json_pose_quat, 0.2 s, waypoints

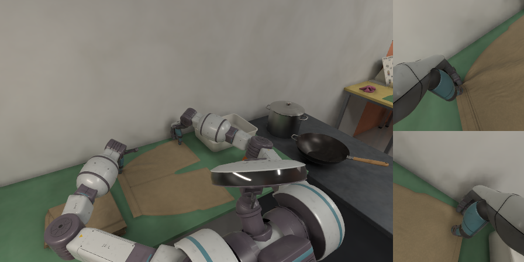R 1057 -212 28, 1 -1 -100, 100 1 1, 45, tips 21 25 153, 29 91 155, 6 91 155. L 951 205 21, -1 0 -100, -100 0 1, 1, tips 22 -50 151, 29 -72 154, 6 -71 153. Base. Camera -189 421 962, 72 -45 -53, -52 -86 3
{"right": {"position": [1.057, -0.212, 0.028], "rotation": [0.005, 0.705, 0.709, -0.001], "gripper": 0.045, "thumb": [0.021, 0.025, 0.153], "index": [0.029, 0.091, 0.155], "middle": [0.006, 0.091, 0.155]}, "left": {"position": [0.951, 0.205, 0.021], "rotation": [0.004, 0.707, -0.707, -0.001], "gripper": 0.001, "thumb": [0.022, -0.050, 0.151], "index": [0.029, -0.072, 0.154], "middle": [0.006, -0.071, 0.153]}, "base": [0.000, 0.000, 0.000]}

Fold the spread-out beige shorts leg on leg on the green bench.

{"right": {"position": [1.058, -0.213, 0.026]}, "left": {"position": [0.952, 0.205, 0.019], "rotation": [0.004, 0.707, -0.707, -0.002], "gripper": 0.000, "thumb": [0.025, -0.076, 0.140], "index": [0.029, -0.052, 0.146], "middle": [0.006, -0.062, 0.150]}}
